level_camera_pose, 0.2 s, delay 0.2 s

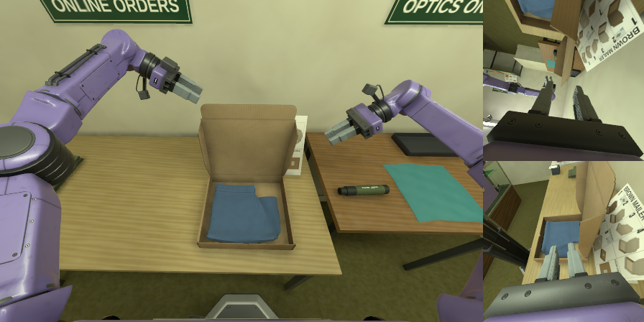R 286 370 432, -80 59 -11, -14 0 99, 20. L -140 272 523, 83 56 -3, 3 1 100, 40. Base. Head 0 48. Camera 742, 0 74 67, 100 0 0
R571592358420559489486500599020 L465568381583556497503501600040 B500500500 E500500

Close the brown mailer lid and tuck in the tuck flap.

R575603344438576482472500596020 L478568382574567498502500600040
